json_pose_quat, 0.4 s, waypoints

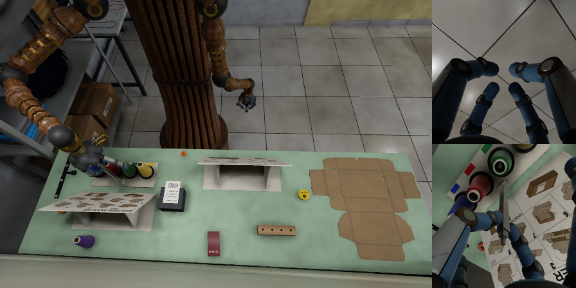R 609 -266 1019, 0 0 -100, 100 1 0, 9, tips 0 -14 178, 116 0 177, 0 15 178, -121 0 175. L -178 442 425, 0 0 -100, 0 -100 0, 30, tips 0 24 178, 25 0 179, 0 -25 179, -25 0 179. Base. Camera 973 334 1975, -46 -7 -89, -6 100 -5
{"right": {"position": [0.609, -0.266, 1.019], "rotation": [0.000, -0.704, -0.710, 0.001], "gripper": 0.009, "thumb": [0.000, -0.014, 0.178], "index": [0.116, 0.000, 0.177], "middle": [0.000, 0.015, 0.178], "ring": [-0.121, 0.000, 0.175]}, "left": {"position": [-0.178, 0.442, 0.425], "rotation": [0.000, 1.000, 0.000, -0.001], "gripper": 0.030, "thumb": [0.000, 0.024, 0.178], "index": [0.025, 0.000, 0.179], "middle": [0.000, -0.025, 0.179], "ring": [-0.025, 0.000, 0.179]}, "base": [0.000, 0.000, 0.000]}

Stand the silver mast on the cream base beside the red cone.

{"right": {"position": [0.609, -0.266, 1.018], "gripper": 0.020, "thumb": [0.000, -0.022, 0.178], "index": [0.121, 0.000, 0.174], "middle": [0.000, 0.022, 0.178], "ring": [-0.125, 0.000, 0.172]}, "left": {"thumb": [0.000, 0.025, 0.178]}}
